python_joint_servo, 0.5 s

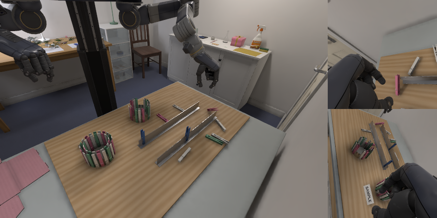R joints 68 93 -73 109 115 -71 -26, 404 -168 251, 0 0 -100, 36 93 0, 14, tips 15 26 124, 15 68 125, 7 44 74, -10 41 66, -21 39 59. L joints 68 100 -99 100 58 -77 91, 507 405 167, 3 3 -100, -63 -78 -4, 15, tips 15 -26 124, 15 -68 125, 6 -43 75, -10 -40 66, -22 -39 59. Torso joints 600. Base. Camera 942 -14 473, -70 36 -61, 42 90 4
right.servo_j([1.180, 1.631, -1.266, 1.908, 2.007, -1.245, -0.447])
right.gripper.move(0.014)
right.move_thumb(0.015, 0.026, 0.124)
right.move_index(0.015, 0.068, 0.125)
right.move_middle(0.007, 0.044, 0.074)
right.move_ring(-0.010, 0.041, 0.066)
right.move_little(-0.021, 0.039, 0.059)
left.servo_j([1.179, 1.747, -1.722, 1.754, 1.017, -1.346, 1.586])
left.gripper.move(0.015)
left.move_thumb(0.015, -0.026, 0.124)
left.move_index(0.015, -0.068, 0.125)
left.move_middle(0.006, -0.043, 0.075)
left.move_ring(-0.010, -0.040, 0.066)
left.move_little(-0.022, -0.039, 0.059)
torso.move(0.600)
base.move(0.000, 0.000, 0.000)

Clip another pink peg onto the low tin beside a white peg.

right.servo_j([1.180, 1.633, -1.264, 1.908, 2.009, -1.246, -0.447])
right.gripper.move(0.015)
right.move_thumb(0.015, 0.027, 0.124)
right.move_index(0.014, 0.068, 0.125)
right.move_middle(0.006, 0.044, 0.074)
right.move_ring(-0.010, 0.041, 0.065)
left.servo_j([1.030, 1.733, -1.741, 1.529, 1.058, -1.545, 1.801])
left.move_middle(0.006, -0.043, 0.074)
left.move_little(-0.021, -0.039, 0.059)
